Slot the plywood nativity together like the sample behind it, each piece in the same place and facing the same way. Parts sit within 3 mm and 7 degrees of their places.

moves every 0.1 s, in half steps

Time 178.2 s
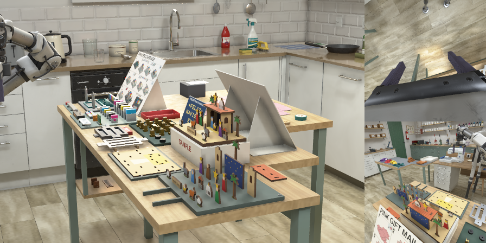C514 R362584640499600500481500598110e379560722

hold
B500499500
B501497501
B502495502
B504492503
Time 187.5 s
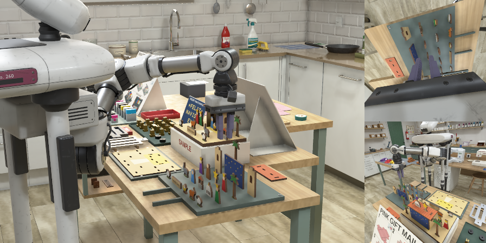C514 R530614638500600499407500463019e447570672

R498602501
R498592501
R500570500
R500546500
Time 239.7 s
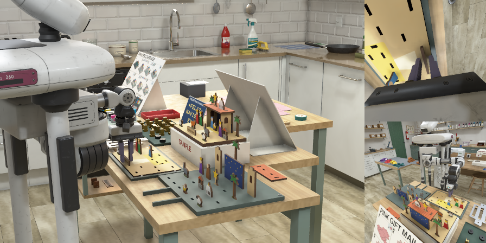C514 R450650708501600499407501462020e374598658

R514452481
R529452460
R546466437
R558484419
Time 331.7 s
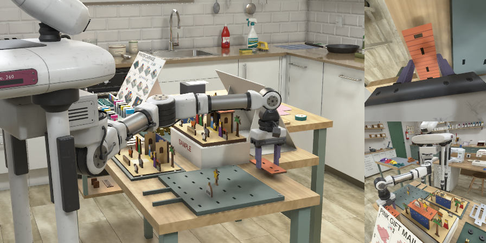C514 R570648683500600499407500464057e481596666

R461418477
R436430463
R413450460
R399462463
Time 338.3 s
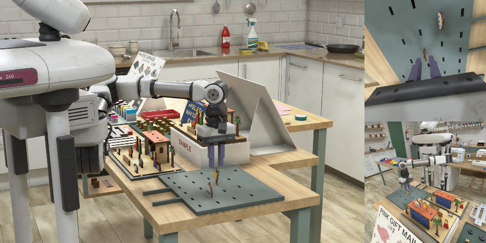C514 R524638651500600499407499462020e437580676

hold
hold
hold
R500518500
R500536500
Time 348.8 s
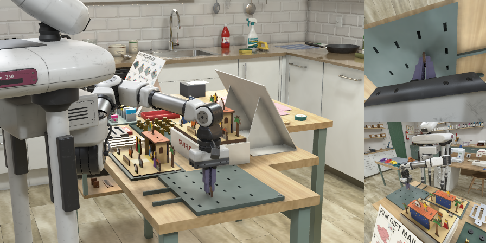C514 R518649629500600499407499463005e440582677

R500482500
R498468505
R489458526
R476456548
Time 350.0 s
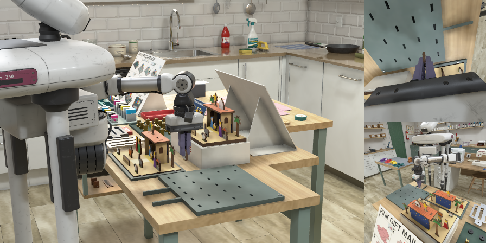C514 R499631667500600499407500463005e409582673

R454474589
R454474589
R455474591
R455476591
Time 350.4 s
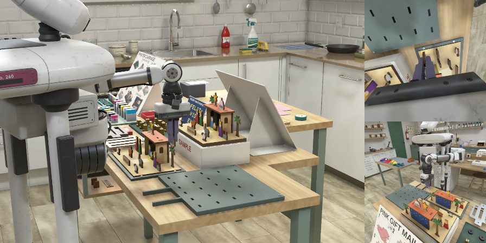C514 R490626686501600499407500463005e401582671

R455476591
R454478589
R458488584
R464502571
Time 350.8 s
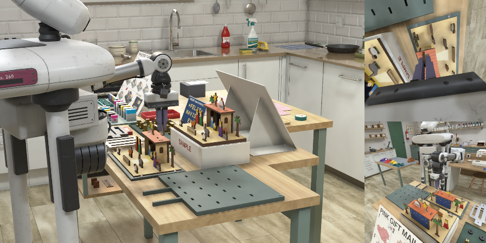C514 R480621705501600498407500463005e399583670

R477518546
R489526522
R497518508
hold
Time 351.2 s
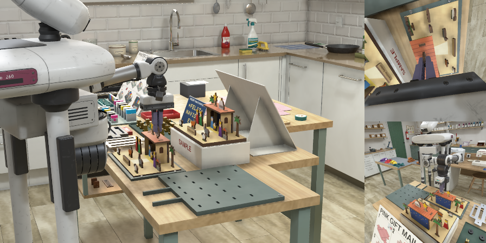C514 R477625712501600499407500463005e398585671

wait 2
R500502500
R500504500
R500508500
R500508500
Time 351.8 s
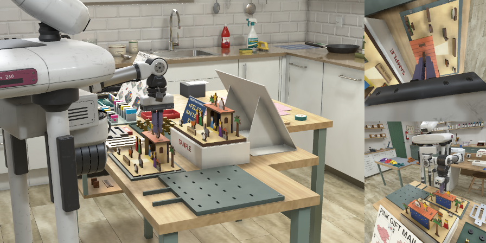C514 R477626712501600499407500463005e398585671

R500508500
R500510500500498500500
R500512500
R500512500
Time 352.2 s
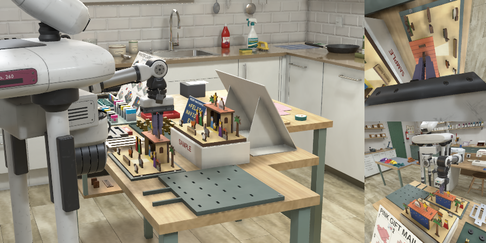C514 R477628712501600499407500462005e398586671

hold
hold
R500506500
R500502500500500500515
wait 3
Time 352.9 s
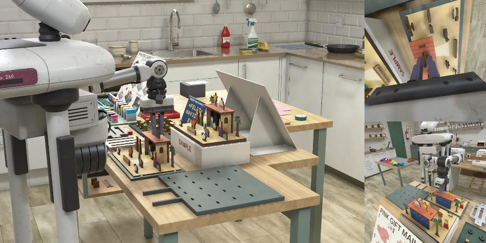C514 R477628712501600499407501462020e398586671

hold
hold
R500496500
R500482500
R500464500
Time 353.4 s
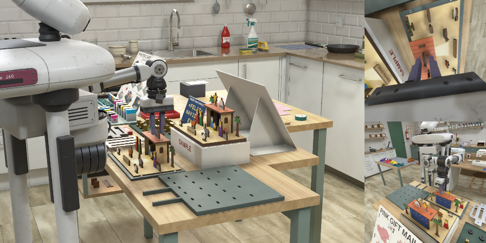C514 R477627712501600499407501462020e398586671

R500440500
R493422499500500500540
R467428487500500500540
R436448474500500500540
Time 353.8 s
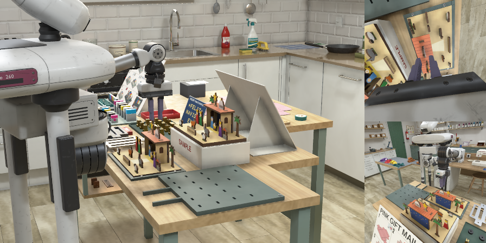C514 R475613711501600499407501462020e398579669

R418472468500498500540
R421490469500500500540e430474448
R438500475498500501540e445476455
R458500482498500501540e467486470
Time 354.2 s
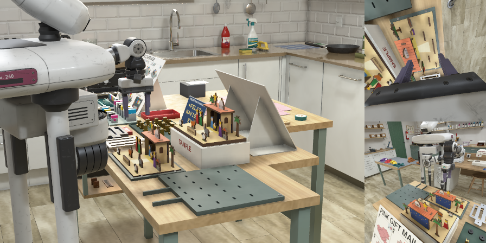C514 R459609705501600500408501462072e384575659

R480502493498500501538
hold
R500500500
hold
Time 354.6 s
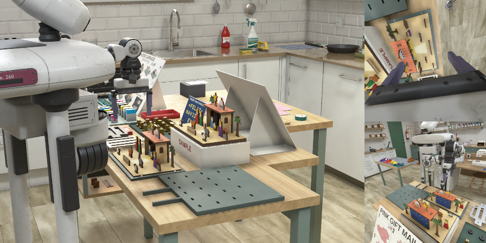C514 R456609704501600499408500462110e382575658

hold
hold
hold
hold
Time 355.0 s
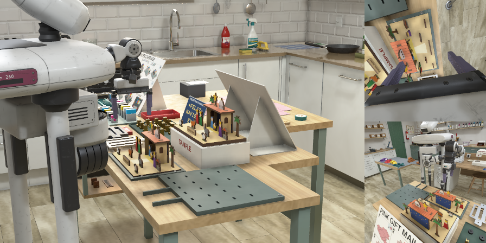C514 R456609704501600499408500462110e382575658

hold
hold
hold
hold
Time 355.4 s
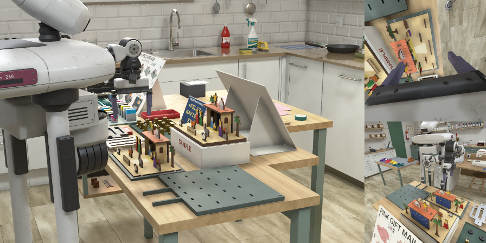C514 R456609704501600499408500462110e382575658

done
